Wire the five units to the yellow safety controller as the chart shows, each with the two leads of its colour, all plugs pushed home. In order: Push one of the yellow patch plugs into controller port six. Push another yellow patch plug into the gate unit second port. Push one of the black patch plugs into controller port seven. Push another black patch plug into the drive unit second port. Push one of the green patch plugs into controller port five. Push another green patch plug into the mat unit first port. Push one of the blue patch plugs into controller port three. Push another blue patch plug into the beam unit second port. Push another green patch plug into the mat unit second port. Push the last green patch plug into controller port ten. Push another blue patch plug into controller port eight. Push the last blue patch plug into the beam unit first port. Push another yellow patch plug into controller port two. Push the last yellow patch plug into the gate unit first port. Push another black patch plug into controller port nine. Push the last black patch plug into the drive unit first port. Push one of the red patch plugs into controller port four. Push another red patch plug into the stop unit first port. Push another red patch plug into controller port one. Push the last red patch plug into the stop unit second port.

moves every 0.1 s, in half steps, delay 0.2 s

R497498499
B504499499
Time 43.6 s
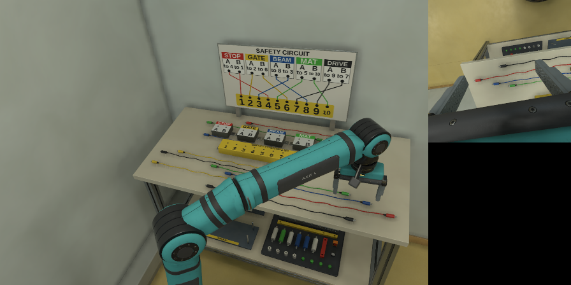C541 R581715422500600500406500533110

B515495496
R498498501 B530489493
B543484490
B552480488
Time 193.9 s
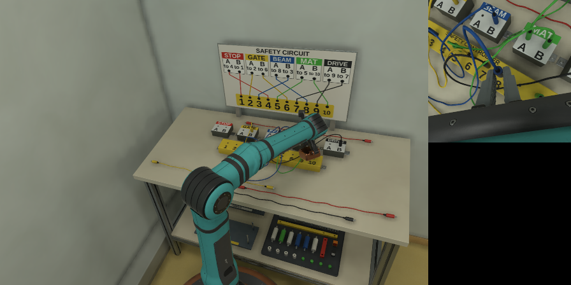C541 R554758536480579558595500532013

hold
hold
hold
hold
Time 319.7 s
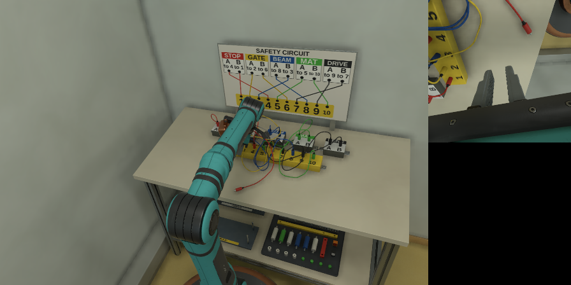C541 R493749520472596506480500402020

R539578420518516561500
R528592442515514552500
R516594464512510538500
R506588481
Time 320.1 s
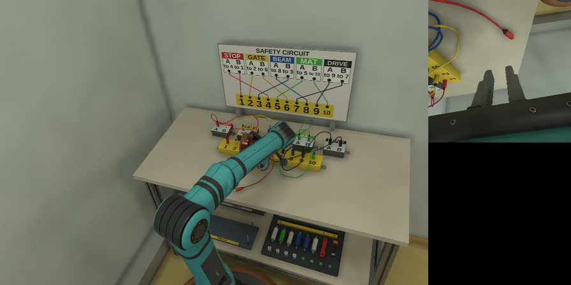C541 R502757503439577519471501404020

R501568491
R499546496501500504500
hold
R499512498
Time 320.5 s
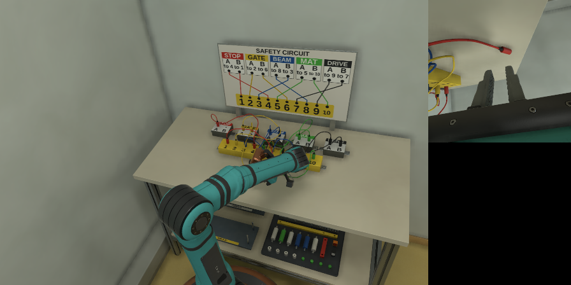C541 R504771498428565526467500406020

hold
hold
hold
hold
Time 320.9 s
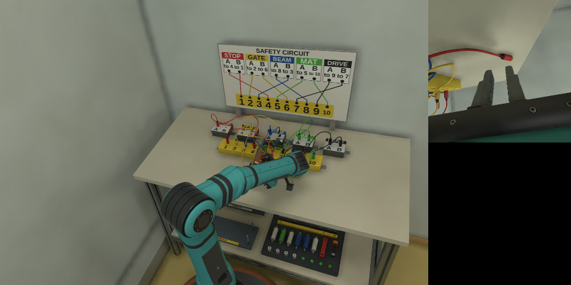C541 R504775498428564526467500406020

hold
R497498499
R496498499
hold
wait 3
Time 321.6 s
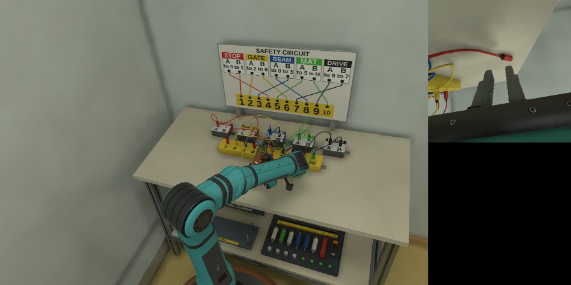C541 R504775498428564526467500406020

R496498499500494500508
R490500501500486500500
R476508504500472500500
R462516506500458500500
R446530507500458500500
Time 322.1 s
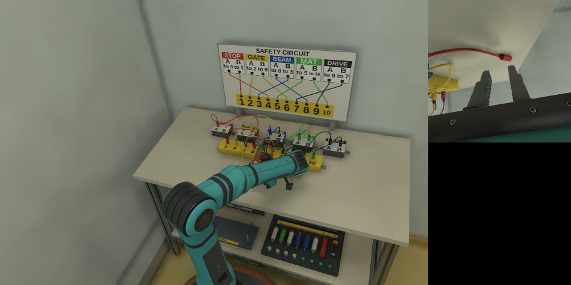C541 R503775498427564523470500404028

R434540507500464500500
R434546505500478500500
R440542501500488500500
R458532499
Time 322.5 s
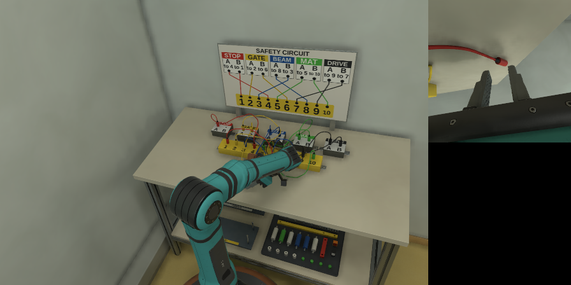C541 R495780500424564507491500400028

R472520500
hold
hold
hold
